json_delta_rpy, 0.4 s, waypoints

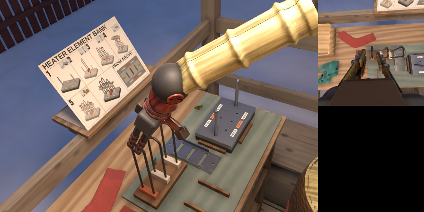R 637 148 333, 45 -10 -89, -22 -97 -1, 34. Camera 321 606 936, 35 -67 -66, -92 -37 -12

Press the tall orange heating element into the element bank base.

{"arm": {"position": {"x": 35.1, "y": -12.5, "z": -63.8}, "rotation": {"roll": 0.0, "pitch": -0.1, "yaw": -0.5}}}
